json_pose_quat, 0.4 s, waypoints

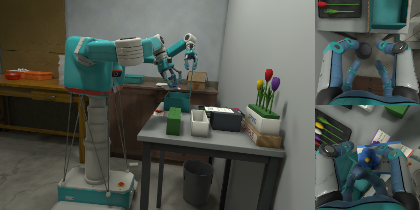R 461 -224 939, 46 -8 -88, -79 41 -45, 9, tips 0 -40 123, 26 0 125, 0 -17 79, -27 0 125. L 580 180 1021, 7 -49 -87, -76 -59 28, 45, tips 0 29 123, 29 0 123, 0 -29 123, -29 0 123. Base. Camera 444 -1220 1043, -5 98 -21, 100 7 6
{"right": {"position": [0.461, -0.224, 0.939], "rotation": [0.181, -0.520, 0.819, -0.162], "gripper": 0.009, "thumb": [0.000, -0.040, 0.123], "index": [0.026, 0.000, 0.125], "middle": [0.000, -0.017, 0.079], "ring": [-0.027, 0.000, 0.125]}, "left": {"position": [0.580, 0.180, 1.021], "rotation": [0.218, 0.882, -0.395, 0.138], "gripper": 0.045, "thumb": [0.000, 0.029, 0.123], "index": [0.029, 0.000, 0.123], "middle": [0.000, -0.029, 0.123], "ring": [-0.029, 0.000, 0.123]}, "base": [0.000, 0.000, 0.000]}

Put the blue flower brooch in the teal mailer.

{"right": {"position": [0.488, -0.124, 0.922], "rotation": [0.110, -0.406, 0.889, -0.182], "thumb": [0.000, -0.040, 0.124], "index": [0.021, 0.000, 0.124], "ring": [-0.022, 0.000, 0.124]}, "left": {"rotation": [0.219, 0.881, -0.395, 0.138], "gripper": 0.046, "thumb": [0.000, 0.029, 0.124], "index": [0.030, 0.000, 0.123], "middle": [0.000, -0.030, 0.123], "ring": [-0.030, 0.000, 0.123]}}
